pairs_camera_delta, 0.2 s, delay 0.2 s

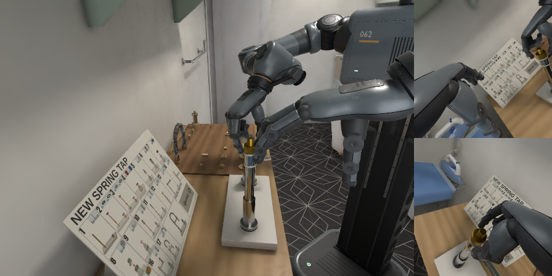R 103 15 615, 15 96 23, -92 22 -33, 26, tips 17 17 124, 26 76 126, 6 44 75, -13 40 67. L 137 31 345, -18 84 51, 90 35 -26, 96, tips 17 13 122, 29 -106 123, 6 -107 125, -18 -107 121. Base. Camera 570, -6 -90 -42

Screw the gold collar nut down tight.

R: position x=-3 y=+1 z=-3 rotation rx=-2.7 ry=-38.9 rz=-18.6 thumb thumb_x=-1 thumb_y=+0 thumb_z=+0 index index_x=-1 index_y=+0 index_z=+0 middle middle_x=+0 middle_y=+0 middle_z=+0 ring ring_x=+0 ring_y=+0 ring_z=+0 | L: position x=+0 y=+1 z=+0 | base forward=+0 left=+0 turn_left=+0.0
